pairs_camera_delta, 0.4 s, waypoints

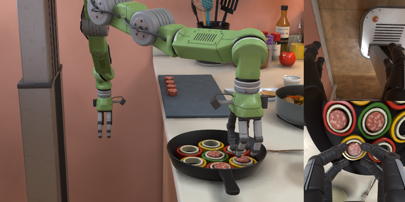R 227 117 1215, 0 95 31, -17 -30 94, 23, tips 19 -20 146, 18 20 146, -18 20 146, -18 -19 146. L -202 120 2129, 0 95 31, 4 31 -95, 126, tips 18 74 147, 18 -74 147, -18 -74 147, -18 74 147. Base. Camera 1455, 0 -95 -31

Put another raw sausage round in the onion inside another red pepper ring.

R: position x=+5 y=-51 z=+68 rotation rx=+0.3 ry=-0.4 rz=+0.1 grip=+3 thumb thumb_x=+0 thumb_y=-2 thumb_z=+0 index index_x=+0 index_y=+2 index_z=+0 middle middle_x=+0 middle_y=+2 middle_z=+0 ring ring_x=+0 ring_y=-2 ring_z=+0 | L: position x=+0 y=+0 z=+1 rotation rx=-0.1 ry=+0.0 rz=-0.1 | base forward=+0 left=+0 turn_left=+0.0
